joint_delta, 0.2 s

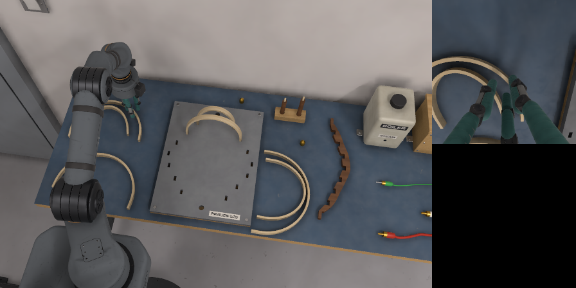R joints -30 26 64 67 -15 58 126, 664 111 39, -1 0 -100, 67 -74 -1, 25. Torso joints 849. Base. Camera -140 -319 1400, 46 7 -88, 15 -99 0

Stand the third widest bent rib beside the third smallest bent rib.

R498504497506503493499500
